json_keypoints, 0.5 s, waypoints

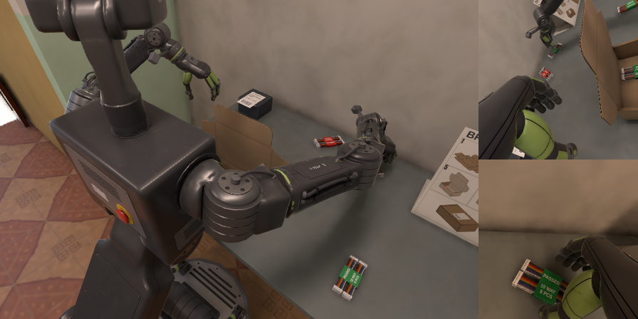R 716 -335 51, 7 10 -99, 77 -64 -1, 68, tips 15 6 125, 21 88 125, 4 88 125, -13 89 121, -27 91 109. L 392 193 265, 4 -8 -100, -48 87 -9, 62, tips 15 -8 125, 21 -85 126, 4 -85 125, -13 -86 122, -27 -88 109. Base. Camera -176 -403 759, 57 44 -70, 61 -79 0
{"right": {"points": [706.7, -346.6, 170.1, 681.9, -306.9, 51.2, 749.2, -363.0, 50.7], "thumb": [14.8, 5.7, 124.5], "index": [21.3, 88.3, 125.4], "middle": [3.7, 88.3, 125.1], "ring": [-12.9, 88.6, 121.2], "little": [-27.5, 90.7, 108.7]}, "left": {"points": [386.8, 202.8, 385.0, 372.0, 229.0, 261.9, 411.6, 157.9, 269.1], "thumb": [14.7, -8.3, 124.7], "index": [20.9, -84.9, 125.5], "middle": [4.2, -85.1, 125.4], "ring": [-12.6, -85.8, 121.7], "little": [-27.4, -88.0, 109.3]}, "base": [0.0, 0.0, 0.000]}

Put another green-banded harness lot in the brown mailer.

{"right": {"points": [705.9, -346.7, 135.9, 681.9, -307.1, 16.9, 748.5, -363.3, 16.7], "thumb": [14.9, 5.8, 124.5], "index": [21.3, 88.1, 125.4], "middle": [3.7, 88.1, 125.1], "ring": [-12.9, 88.8, 121.2], "little": [-27.4, 90.2, 108.9]}, "left": {"points": [385.6, 202.3, 385.5, 371.0, 228.4, 262.3, 410.7, 157.3, 269.7], "index": [20.9, -85.7, 125.5], "middle": [4.2, -84.9, 125.4], "ring": [-12.6, -86.3, 121.7], "little": [-27.5, -88.3, 109.3]}, "base": [-0.1, 0.0, 0.000]}
